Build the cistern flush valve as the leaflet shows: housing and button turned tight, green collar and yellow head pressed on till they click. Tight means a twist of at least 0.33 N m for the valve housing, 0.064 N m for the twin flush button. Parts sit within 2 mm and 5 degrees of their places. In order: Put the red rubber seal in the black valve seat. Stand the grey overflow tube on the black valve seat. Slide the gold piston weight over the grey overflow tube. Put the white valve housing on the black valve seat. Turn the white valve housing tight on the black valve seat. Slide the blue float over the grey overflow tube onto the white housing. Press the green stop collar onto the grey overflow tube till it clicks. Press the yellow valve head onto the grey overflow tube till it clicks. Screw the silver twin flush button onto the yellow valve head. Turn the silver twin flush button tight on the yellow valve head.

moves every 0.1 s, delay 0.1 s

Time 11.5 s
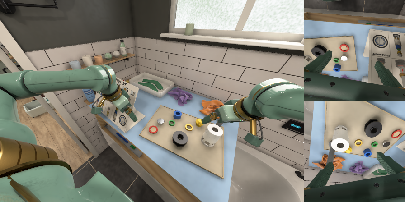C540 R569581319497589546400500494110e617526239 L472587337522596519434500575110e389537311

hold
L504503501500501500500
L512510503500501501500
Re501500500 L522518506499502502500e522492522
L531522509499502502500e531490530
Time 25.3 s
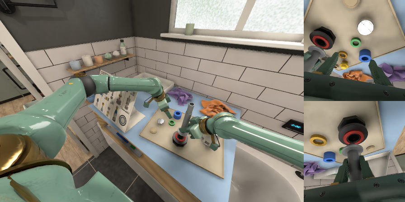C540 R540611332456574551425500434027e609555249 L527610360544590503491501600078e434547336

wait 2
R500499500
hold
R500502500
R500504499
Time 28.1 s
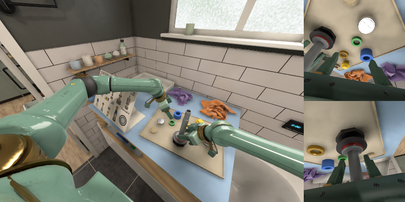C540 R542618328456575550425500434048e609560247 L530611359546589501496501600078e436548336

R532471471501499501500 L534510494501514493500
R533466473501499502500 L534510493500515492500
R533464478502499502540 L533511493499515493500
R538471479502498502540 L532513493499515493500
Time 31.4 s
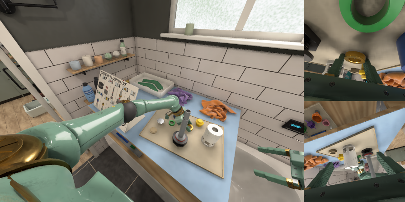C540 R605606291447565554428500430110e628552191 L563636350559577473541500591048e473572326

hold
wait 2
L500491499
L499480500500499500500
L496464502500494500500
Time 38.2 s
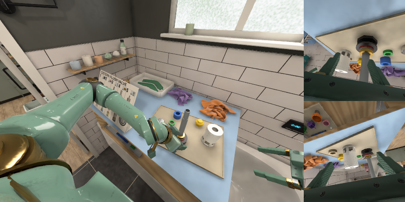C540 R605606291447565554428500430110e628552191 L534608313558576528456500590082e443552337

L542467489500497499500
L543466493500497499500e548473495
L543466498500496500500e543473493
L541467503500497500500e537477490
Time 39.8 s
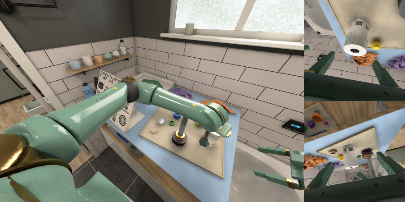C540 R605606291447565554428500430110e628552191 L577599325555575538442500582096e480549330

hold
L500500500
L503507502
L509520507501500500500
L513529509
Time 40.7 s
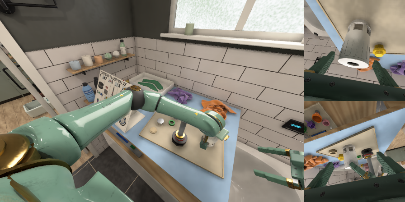C540 R604606291447565554428500430110e628552191 L582612329554574539442499582096e484556327

hold
hold
L499499500500500500460
L499500500500500500460
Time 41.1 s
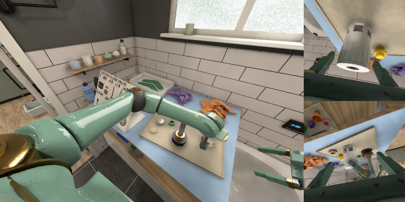C540 R605606291447565554428500430110e628552191 L583614329555574539443500582096e484557326

L500500500500500500460
L500500500500500500490
L500500500500500500490
L500500500500500500490
hold
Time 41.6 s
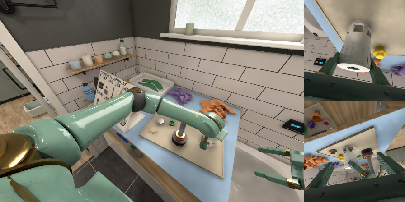C540 R605606291447565554428500430110e628552191 L583614329554574539442499582071e484557326

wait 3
R486500503501502500500 L500491500499500499500
R471501507501505501500 L499481500
R459501510502507502500 L497467500
R453500511502509502500 L495457500500499500500
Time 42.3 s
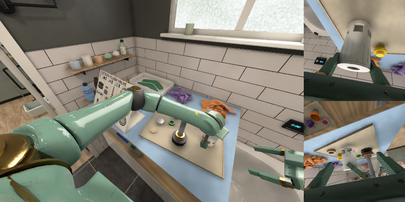C540 R599606292448564557426500433110e628552191 L583610329555574538442500582071e484556327

R452499511503509501500 L493453500500498500500e495470507
R453498510503509501500 L492453501e494469506
R452499510503508502500e498510519 L491453500500498500500e493470505
R452499510503508502500e494526519 L490454500e493471504
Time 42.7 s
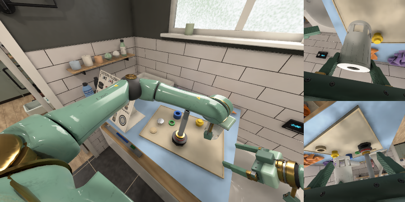C540 R579606297455561565418500443110e628552196 L581592329554574539441501581071e481544330

R453501512503509502500 L489453501500498500500
R453502515503510501500 L488450501
R458505517504510501500 L483450501500498500500
R468507518503509501500 L478451501
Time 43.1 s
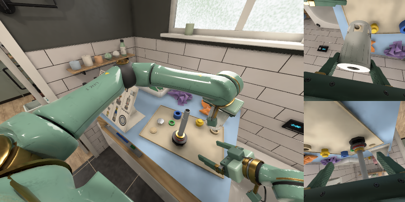C540 R559607303461557572412500452110e624566206 L576572330554574540439501579071e477532331

R481507513502506501500 L473455502500498501500
R492504506 L467460502501498501500
L461468501501498500500
L454476502500498500500
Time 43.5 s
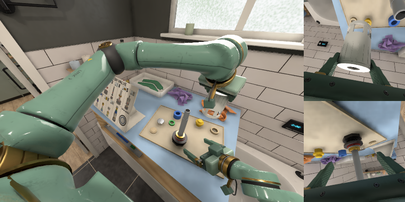C540 R550609308466554577408500460110e618578213 L565554331552574542437500578071e468521332

L454485503
L458494503500498501500
L468502501500498501500
R500500500 L481508500
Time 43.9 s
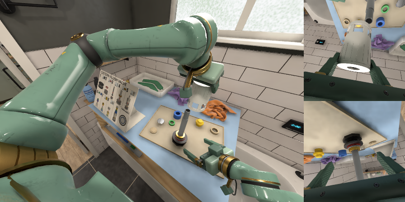C540 R550609308467554577408500460110e618578213 L547547332552574543435501576071e451516334

L491521500
R500500500 L497537500
L500547500
L500548500
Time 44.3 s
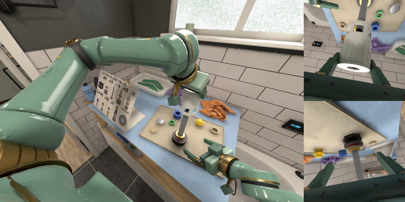C540 R550609308467555577408500460110e618578213 L542556332551574544434500575071e447521336

L500545499
L500539499
L499527498
L499511499
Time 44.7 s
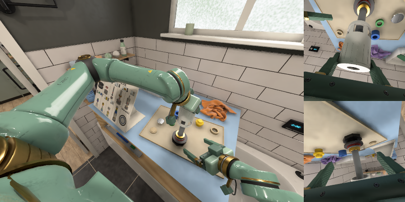C540 R550609308467555577408500460110e618578213 L542575332551574544434500575071e447533337

L499502499500499500500
hold
hold
L500499500
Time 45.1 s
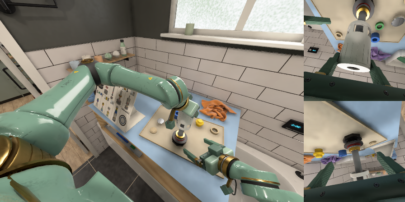C540 R550609308467555577408500460110e618578213 L542578332550574544434500575071e448535338

R499502502 L500502500
R497506506 L501506500
R494510512 L501510501499500500500
R492514517 L500512501
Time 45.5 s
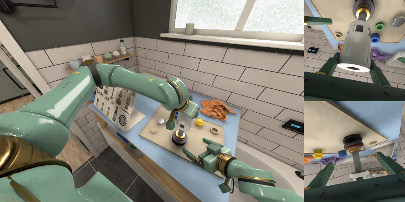C540 R549611310467555577408500460110e617579214 L542580332550574544434500575071e448536338

R490516520 L499517500
R490517521 L499524499
R490518522 L500528499
R490518522 L500527500
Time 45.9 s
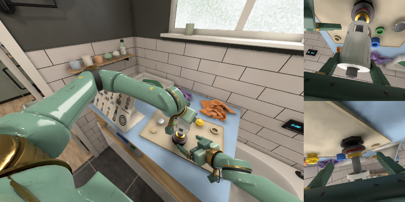C540 R545618319466555577408500460110e612583221 L542589333550575543434501575071e448541338

R490517521 L499526500
R491516519 L499525499
R492514516 L500522499e500512499
R494512514 L500516500e501507499
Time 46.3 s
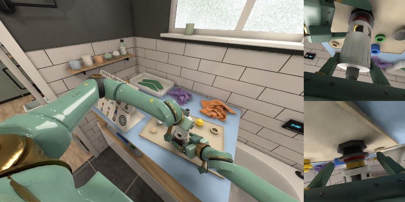C540 R541626328466555577408500460110e605587229 L542600332550575543434501575071e448549337

R495509511 L500512499
R496506508 L499508500
R498503504 L499504500
R500502501
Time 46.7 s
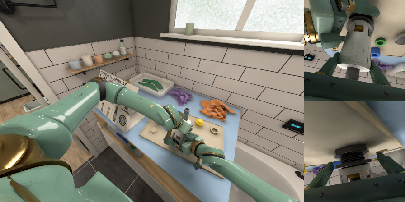C540 R539629333467555577408500460110e601589233 L542605333551574544434501575071e448552337

hold
L500502500
hold
R500498500
R502497499
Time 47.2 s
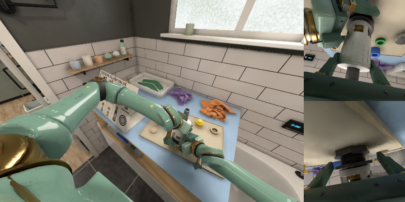C540 R539630333467554577408500460110e601589233 L542605333551574544434500575071e448552337

R502497499500500500460
R501499499500500500460
R501500500500500500460
R500500500500500500490
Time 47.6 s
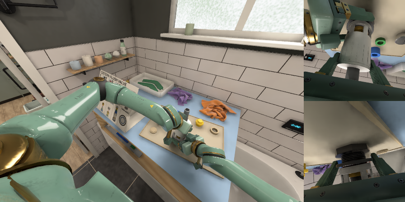C540 R540629332467554577408500460083e601589233 L542605333551574544434500575071e448552337

R500500500500500500490
R500500500500500500490
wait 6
R501500500
hold
hold
L500503500499504500500
L500503499499512500500
L500503499499518500500
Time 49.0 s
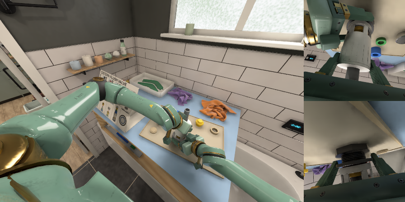C540 R540629333466554577408500460083e602589233 L542605333552574542438500578071e448552337

L500503499499520500500
L500502500499520500500
L500503500499520500500
L500503499500520500500
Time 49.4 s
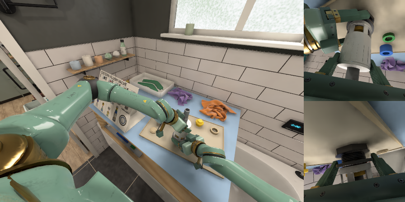C540 R540629333467554577408500460083e602589233 L542605332563574525463501593071e440550337

L500503499500520500500
L500502500500520500500
L499502500500520500500
L499503500500520500500
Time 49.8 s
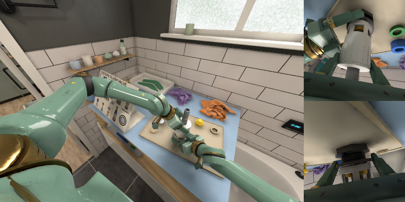C540 R540629332466554577408500460083e602589233 L543605331567574505492501600071e436546337

L499503501500519500500
L499503501501519500500
L499503501501520500500
L499503501501520500500
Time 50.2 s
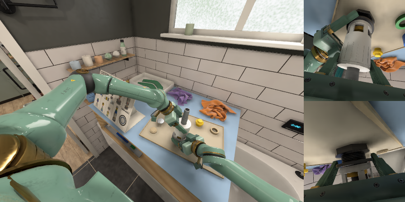C540 R540629333466554577408500460083e602589233 L542605331566574485521502598071e436544337

L499502502502519500500
R501501499 L499503502502519500500
L499503502502520500500
L499503502502520499500
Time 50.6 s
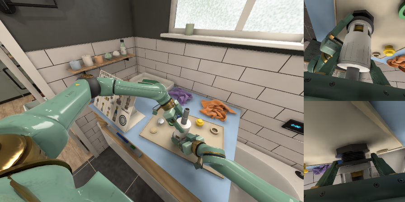C540 R540629333466554577408500460083e602589233 L542605330558574466548502587071e439549337

L499502502502520499500
L499503502502520499500
L499503502503521499500
L499502502503517499500
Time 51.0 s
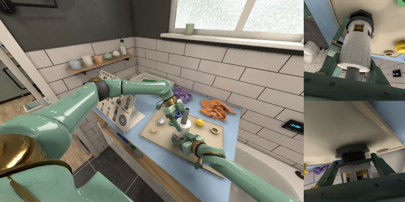C540 R540629333466554577408499460083e602589233 L542605330546573450571503570071e447552337

L500502502
hold
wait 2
R501500500500500500500 L501500500500500500500
hold
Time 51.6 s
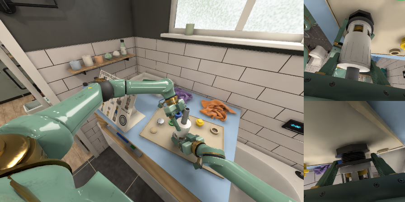C540 R540629333467554578408499462083e601590233 L542605330541574446577502563071e451553337

hold
L500500500
R500500500500500500500 L500500500500500500500
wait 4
R500500500500500500527 L500500500500500500521
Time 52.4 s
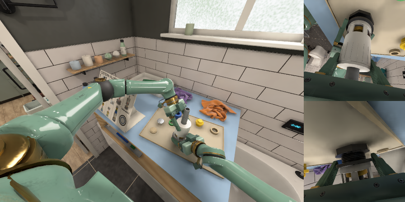C540 R540629333467554578408499461083e601589232 L542605330541574447577503563071e451553337

hold
hold
L500499499
hold
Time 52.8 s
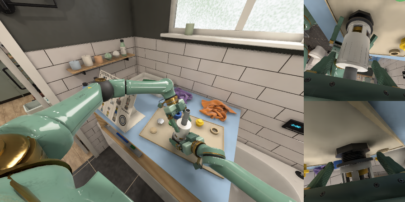C540 R540629333467554578408499461110e601589232 L542605330541574447577503563092e451553337

hold
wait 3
L500500499501503499500
L500500499502503498500
hold
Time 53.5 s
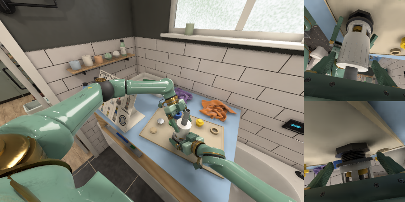C540 R540629333467554578408499461110e601589232 L542605330541574446579501562092e451553337

L500500499500500500500
hold
R501498497 L498498501
R505494488500499498500 L492490509
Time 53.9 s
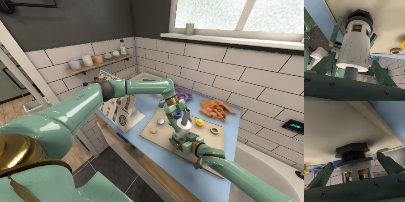C540 R540629332467554578408499461110e601589232 L542605330541574446579501561092e451553337

R510489477500499497500 L486481518
R514482467 L483475523501498500500
R518479462499501499500 L484475525501494501500
R521479463495505498500 L490482531502486502500
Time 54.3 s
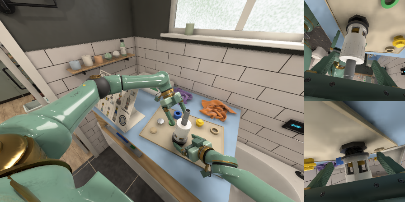C540 R545623322468555577408501461110e607588225 L536597337542574448578500563092e447550337

R523480468491510497464 L498493539503478503488
R526481478490511496500 L505504547503473504500e500492501
R529483489490510497500 L509512550503470505500e506493501
R532486503490511497500 L512520549502468506500
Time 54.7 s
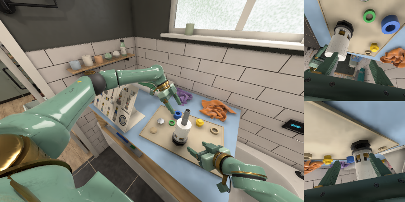C540 R555615310480565574404502472074e615582217 L536596355552578467553501585080e444546338

R533488514490511497500e506479518 L513528544502468506500
R533491523489512498500e502478525 L514537536502467506500
R532493528488512498500 L513542527501468506500
R533493529488513498500 L512542518500471506500
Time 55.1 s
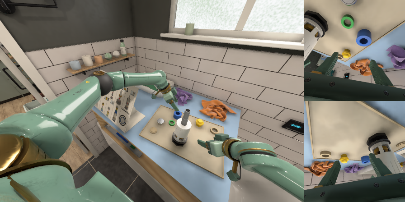C540 R569611316493576565401501489074e618574222 L542608372554584494509501600080e451546337

R532491526488512499500 L510536510500476505500
R530490520490511500500 L506522504501485503500
R526490515492509500500
R515493508495506500500
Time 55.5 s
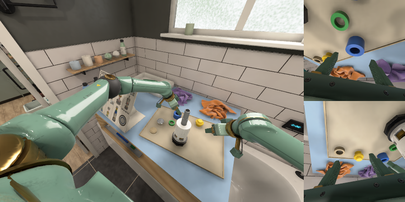C540 R582608326503585552400501505074e615566234 L545620376549587509480500598080e459549336

hold
hold
R500500499
hold
hold
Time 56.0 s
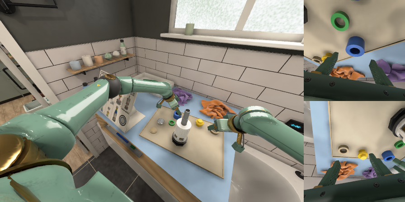C540 R584607328505587549400501508074e615564237 L545620376549587510480500598080e459549336

L503510500
L506519501
L507524501
L506520501
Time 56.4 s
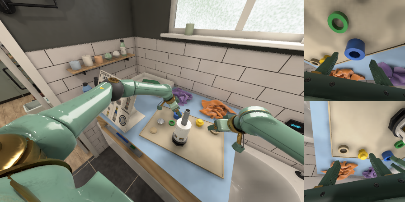C540 R584607328505587549400501508074e615564236 L547625377549587509481500598080e461552336

L503514500
L502507500
hold
hold
